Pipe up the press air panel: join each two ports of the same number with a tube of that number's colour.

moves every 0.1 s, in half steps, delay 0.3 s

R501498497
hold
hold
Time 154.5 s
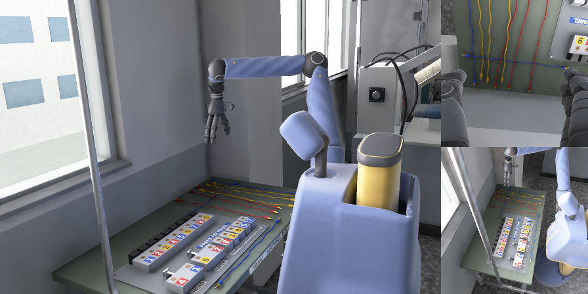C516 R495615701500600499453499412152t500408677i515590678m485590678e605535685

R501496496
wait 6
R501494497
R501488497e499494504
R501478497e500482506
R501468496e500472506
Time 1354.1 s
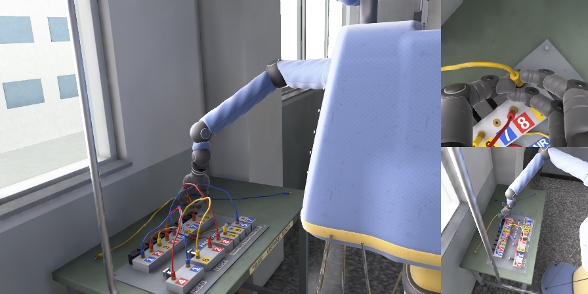C516 R461676638477593530596516523000t500490659i515515661m485500657e561541663

Rt500516488i500482490m500493495
Rt500513491i500485492m500496497
Rt500509493i500487494m500498499
R499496496
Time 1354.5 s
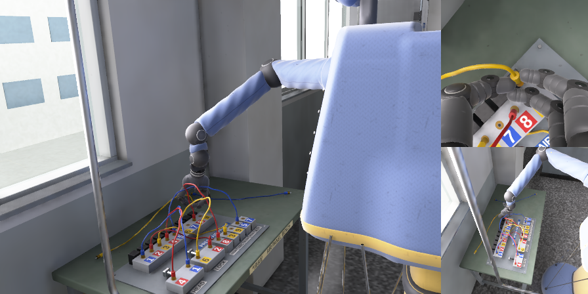C516 R462676638480592534597515517000t500490659i515516661m485500657e557540662

R488496502496488501500
R474498510492474502500
R462500518488462502500t500511492m500497498
R454502521484454503500t500513491i500485492m500495497
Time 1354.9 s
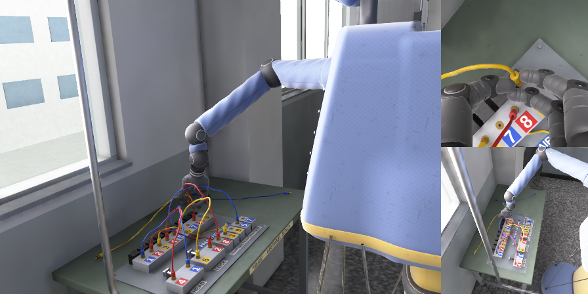C516 R460676638479592532597515521000t500490659i515515661m485500657e558540662

R458504519486460502500t500515489i500483491m500494496
R467506516490470501500t500517488i500481490m500492495
R481504506494482502500t500519486i500480489m500491494
Rt500521484i500478487m500489492
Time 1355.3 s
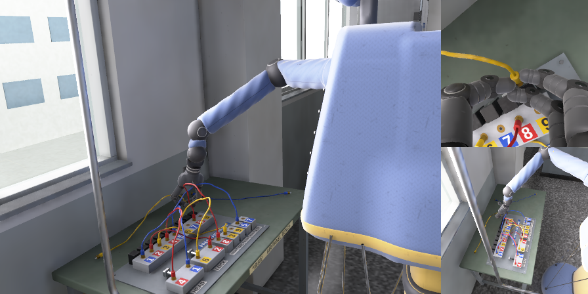C516 R451677642472595515587519546000t500490659i515515661m485500657e564540664

R501496497t500519485i500479488m500490493
Rt500517488i500481490m500493495
Rt500513491i500484492m500495497
Rt500510494i500487494m500498499
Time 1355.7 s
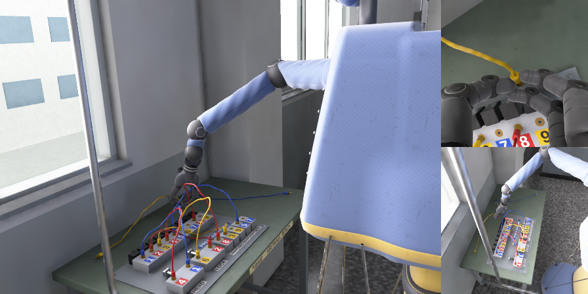C516 R449678643470595511583520552000t500490659i515515661m485499657e565541664

hold
R509502495t500509494i500488494m500499499
R525514486498500501500t500508495i500489495m500499500e509506503
R529516485t500507495m500499500e511508503
R521508487t500507496i500490496m500500501
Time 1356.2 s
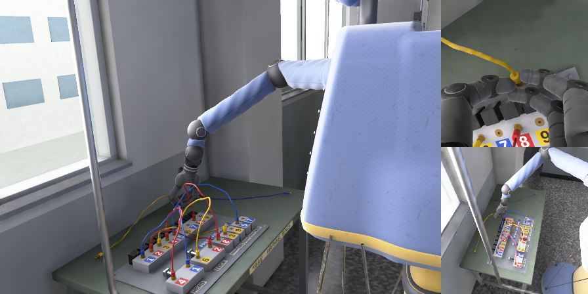C516 R449678644470595511583520552000t500490659i515515661m485500657e566541665

R510500493m500500499
R508504491t500506496m500501500
R505496494
R506496494i500491495
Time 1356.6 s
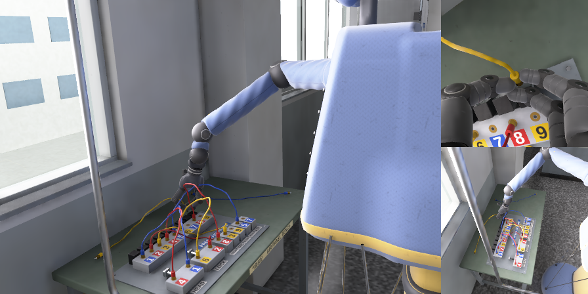C516 R454682641470595510583521552000t500490660i515515662m485500658e568542665

R508496493
R508496493
R508494493
R510494491t500508495i500490495m500499500
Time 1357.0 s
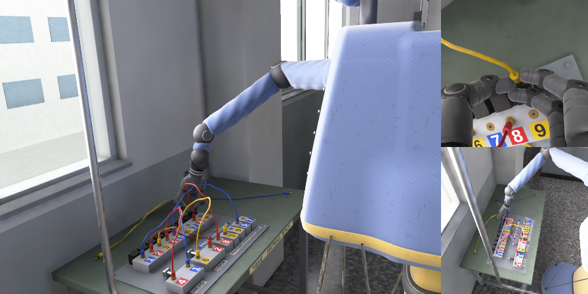C516 R455682641470595510583521552000t500489660i515515662m485501657e569542666

R508494493t500509494i500488494m500498499
R506494494t500508495i500489495m500499500
R506494494t500507495i500490495
hold
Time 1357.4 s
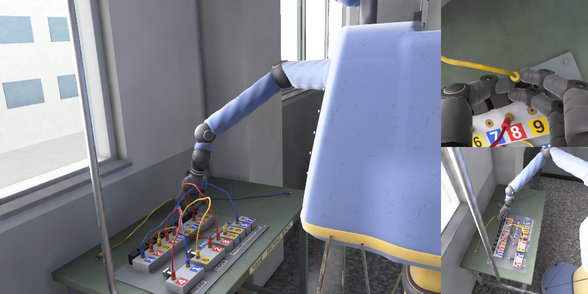C516 R456681640470595510583521552000t500489660i515516662m485501657e570542666

R503496497m500501500
Ri500489495m500499500
Rt500509494i500488494
Rt500510494m500498499
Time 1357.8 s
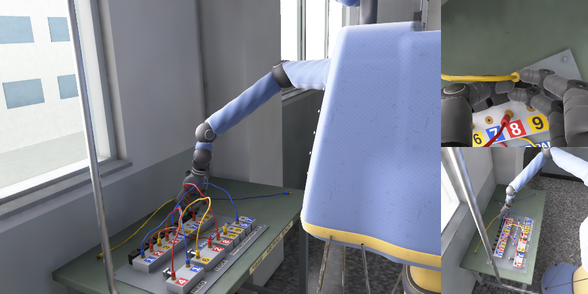C516 R457681639470595510583521552000t500489660i515516662m485501658e571541666

Rt500511493i500487493m500497498
Rt500512492i500485493m500496498
R503496497i500485492
R505496496
hold
R505496494
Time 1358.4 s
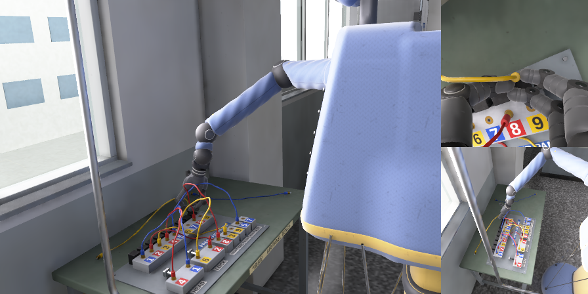C516 R457681639470595510583521552000t500489660i515516662m485500658e571541666

hold
R503496497
hold
hold
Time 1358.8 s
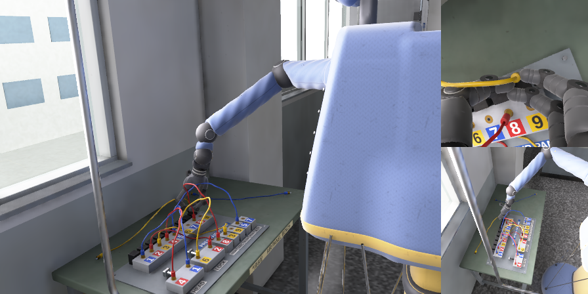C516 R457681639469595510583521552000t500489660i515516662m485500658e571541666

hold
Rt500518487i500481490m500493495
Rt500523483i500477487m500489492
Rt500523482i500477486
Rt500523482i500476486m500488492
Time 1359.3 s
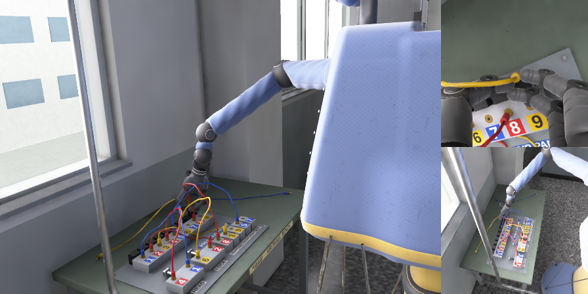C516 R457681639470595510583521552000t500489660i515516662m485500658e571541666

hold
hold
R503494497m500489491
R503490497
R501484497
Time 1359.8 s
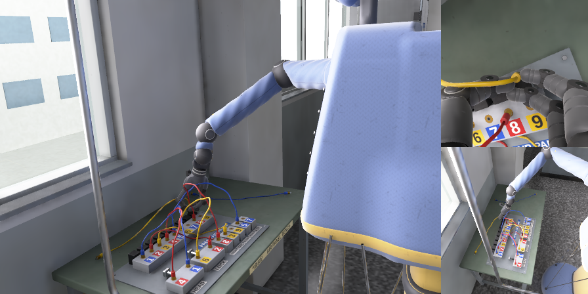C516 R457681639470595510583521552000t500489660i515517662m485498658e571541666

R503480495501502497500
R507482496503512497500t500522483m500490492
R507486496508524498500t500519486i500479489m500493494
R509490495511534495500t500516489i500482491m500495496
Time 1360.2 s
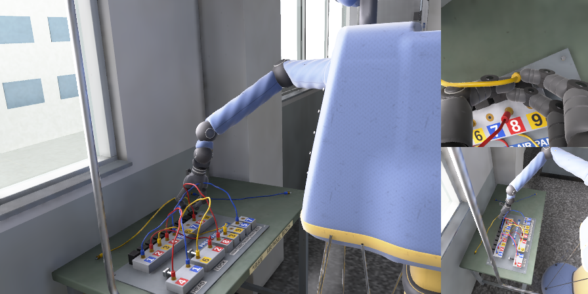C516 R458679639470595510583520552000t500489660i515517663m485498658e571540667

R509490495510536493500t500514490i500483492m500496497
R509490495508532493500t500516488i500481490m500495495
R509492495506524494500t500518486i500480489m500493494
R505494496505514496500t500520485i500478488m500491493
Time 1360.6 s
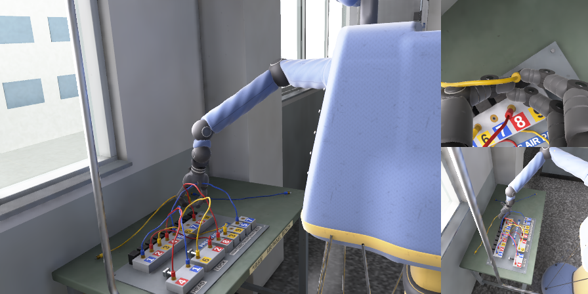C516 R460676639477595522593515533000t500489660i515517663m485499658e564540664

hold
Rt500517488i500481490m500494495
Rt500514491i500484492m500497497
Rt500512492i500485493m500498498
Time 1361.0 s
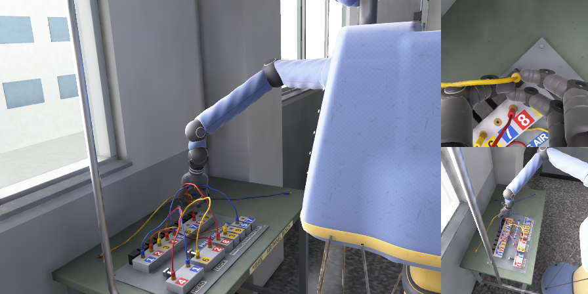C516 R461676639482595527597512522000t500489660i515517663m485499658e560540663

hold
R507496489500502500500
R520498477499506498500
R529502466499510498500
R534506460499512496500e489504497
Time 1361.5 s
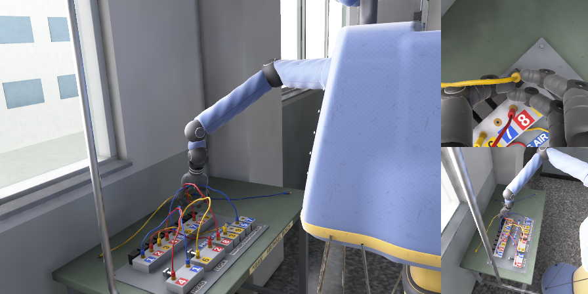C516 R461676638482595527597512522000t500489660i515517663m485499658e559540662

R529512466499508496500e488504495
R516516483499504498500t500513491i500484492m500496497
R506516494i500485493m500497498
hold
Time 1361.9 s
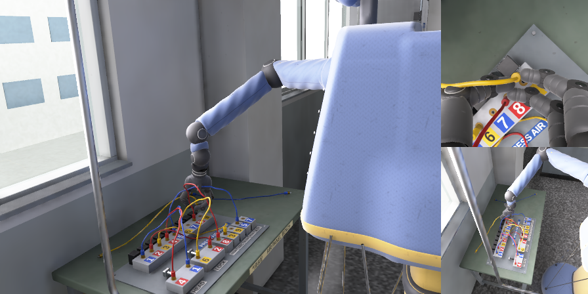C516 R467677631486595527598511515000t500489660i515517663m485499658e558540662

Rt500512492
hold
hold
hold
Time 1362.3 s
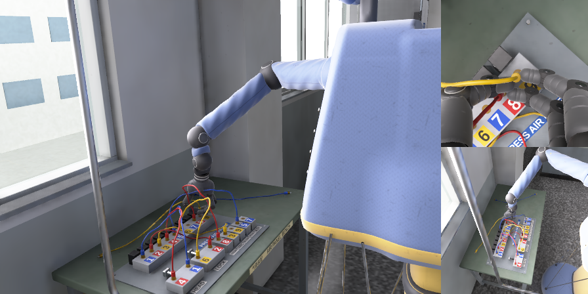C516 R469680630486595527599510514000t500489660i515517663m485499658e557542661

hold
R499496498
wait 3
R502498499
R502500499
R502502499
R501502497
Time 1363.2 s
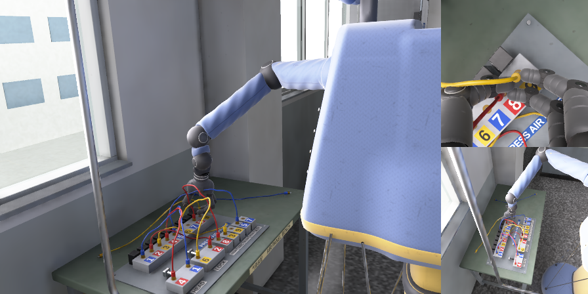C516 R469680631486595527599510514000t500489660i515517663m485499658e557542661

R501502497
R501502497
hold
R501502497t500514490i500483492m500495497
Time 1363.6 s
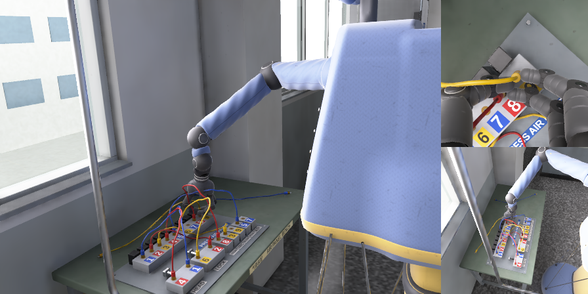C516 R469681631486595527599510514000t500489660i515517663m485499658e557542661

Rt500517488i500481490m500494495
R503504497t500518486i500480489m500492494
Rt500520485i500478488m500491493
R501504497t500522483i500476486m500489492
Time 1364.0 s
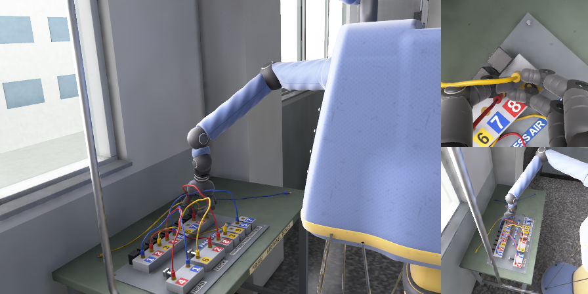C516 R469681631486595527599510514000t500489660i515517663m485499658e557542661

R501504497t500523482i500475485m500488491
R503504497
R503506497
hold
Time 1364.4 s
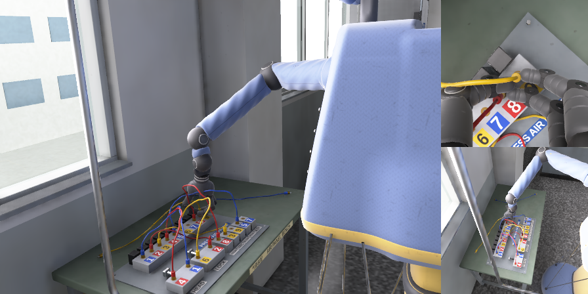C516 R469682631486595527599510514000t500490660i515517663m485499658e557543661

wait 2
Rt500524481i500474485
R503506495i500473484m500488490
Rt500525480
R505508496
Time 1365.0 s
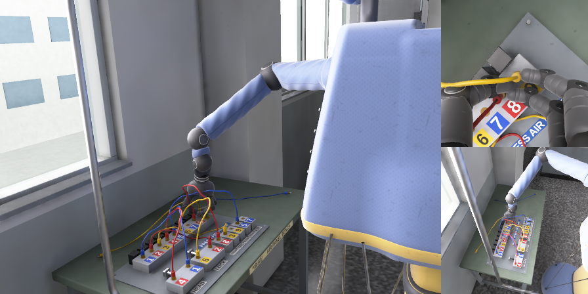C516 R469682631486595527599510514000t500490660i515517663m485498658e557543661

R505508494
hold
R503510497
hold
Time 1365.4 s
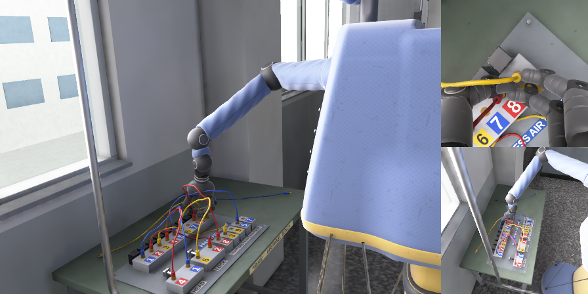C516 R469682631486595527598510514000t500490660i515517663m485498657e557543661

R505508496
hold
hold
R505510496t500526479i500472483m500487489
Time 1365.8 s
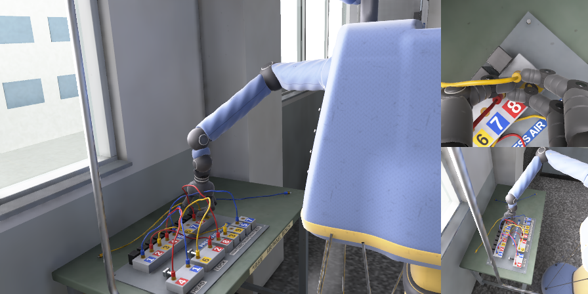C516 R469682631486595528598510514000t500490660i515517663m485498657e557543661

R505512496m500486489
R505512494i500471483
R505514494
hold
R505514496
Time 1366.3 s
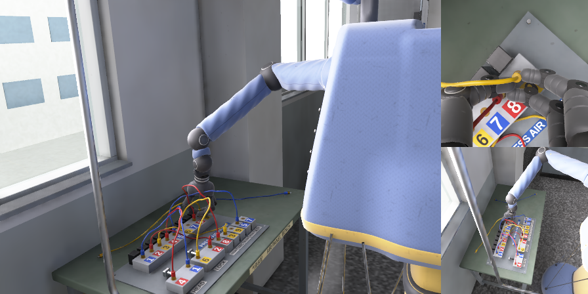C516 R469682631486595528598510514000t500490660i515517663m485498657e557543661

R505516496
hold
hold
R507516496
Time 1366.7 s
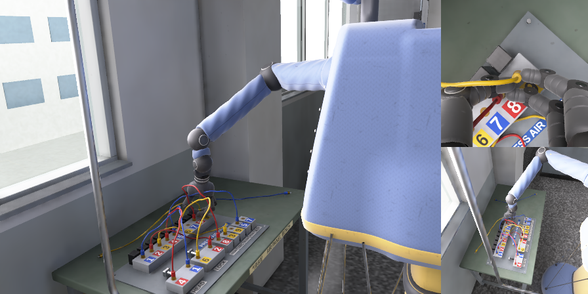C516 R469682630486595528598510514000t500490659i515518663m485498657e557543661

R507518496t500527478i500470482m500486489
R505520496
hold
R504508499
R506506498
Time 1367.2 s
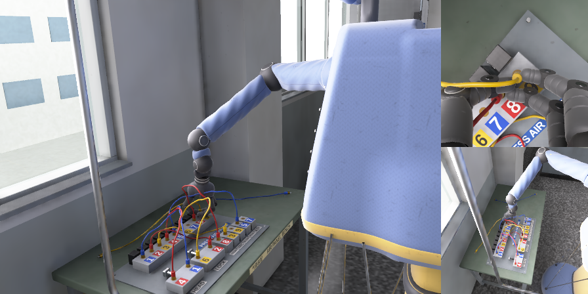C516 R469684630486595527598510514000t500490659i515518663m485497657e557544661

hold
R508504498
hold
hold
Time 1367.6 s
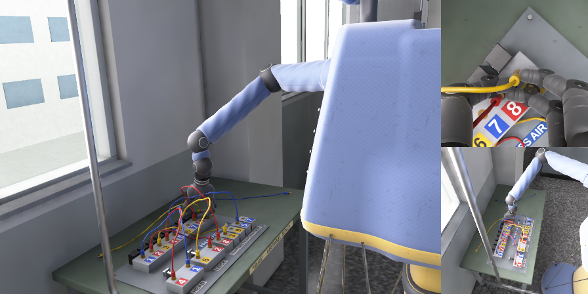C516 R469685630486595527598510514000t500490659i515516662m485497657e557545661

R506502500t500525480i500475485m500488490
R504500501t500523482i500476486m500490491
R504498501t500522483i500477487m500491492
Rt500521485i500478488m500492493
Rt500520485
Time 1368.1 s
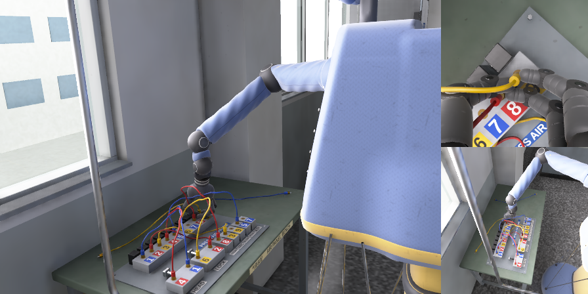C516 R469685630486595527598510514000t500490659i515516662m485497657e557545661

Ri500479489
Rt500520486m500493494
Rt500519486
Ri500480489
Rt500513490i500485492m500500497
R502498499t500501496i500495496m500511501
Rt500492499i500502498m500519502
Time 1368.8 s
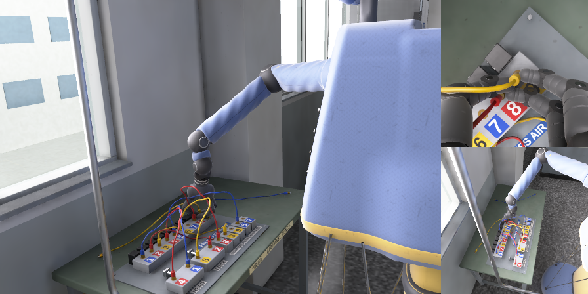C516 R469685630486595527598510514000t500490659i515516662m485497657e557545661

Rt500491500i500502499m500518503
R501494497t500491500i500503499
R501492496497500499500t500496500m500508503
R499482498491498497500t500499500i500501500m500506502
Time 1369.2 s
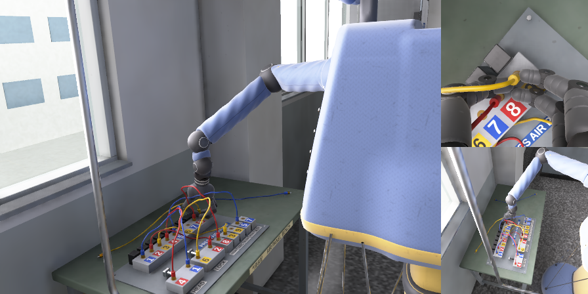C516 R469685631486595527599510514008t500483658i515517660m485512658e557545661

R499468503486494494500t500501500m500503501
R500462506484494495500m500499500
R501466504484494495500
R501478502489496497500i500499500
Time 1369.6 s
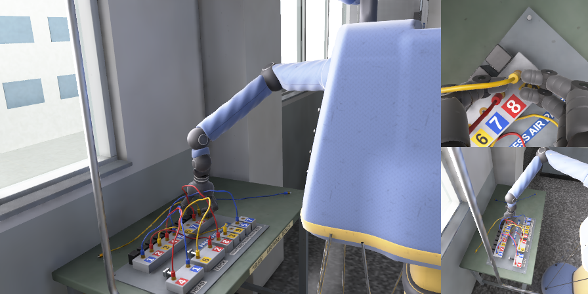C516 R469681631488597521598508515017t500480658i515519660m485520660e560543662

R499490498
hold
hold
hold
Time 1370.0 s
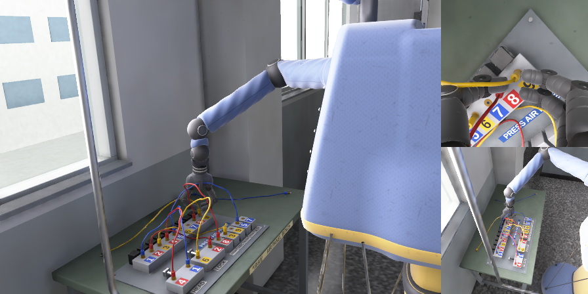C516 R469677632490599512598508517015t500480658i515518660m485518660e564540664

Rm500499500
R497498499499500498500t500504500i500495500m500495500
R495498497497500497500
R494498495t500504500i500495500m500495500
Rt500504500i500495500m500495500
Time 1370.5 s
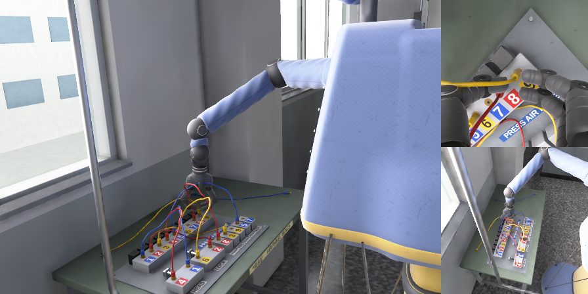C516 R469677631490599512598507517015t500480658i515518660m485517660e563540664

Ri500495500m500495500
R504498499t500504500i500495500m500495500
R506502500t500504500i500495500m500495500
R506508500t500504500i500495500m500495500
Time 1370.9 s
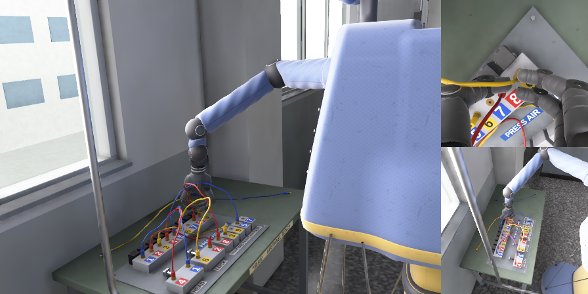C516 R468677631492599511598506517003t500486658i515512660m485511660e562541663

R506514498t500504500i500495500m500495500e496506499
R508522498t500501499i500499500m500499499
R508528500t500505497i500496498m500497497
R508534500t500508496i500494498m500495496
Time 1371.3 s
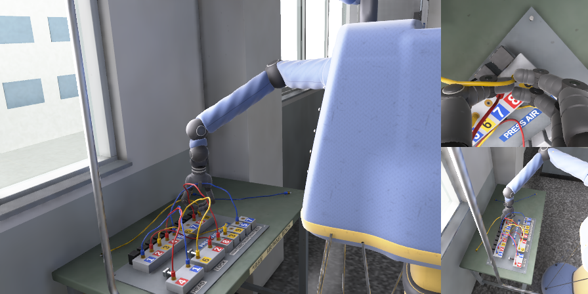C516 R468678632491599511598507517000t500488659i515507660m485505660e562540664

R506534498t500509497i500494499m500495497
R506534498
R506536500
R506532500
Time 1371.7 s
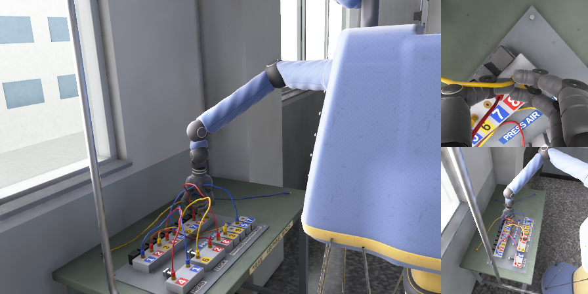C516 R468680631491599511598507517000t500489655i515507656m485502658e562541663

hold
hold
R508532498
R508534498
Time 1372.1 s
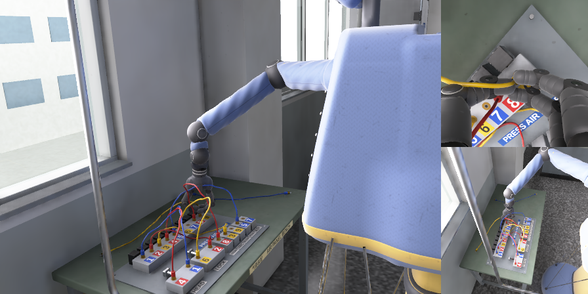C516 R469681632491599511598507517000t500490654i515508655m485501657e562542663

R506536498
R503536497
hold
R506536498
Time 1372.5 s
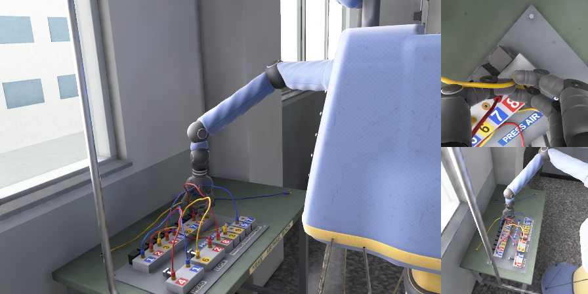C516 R469681632491599511598507517000t500490653i515508654m485501657e562542663

hold
hold
R504536499
hold
R504538499
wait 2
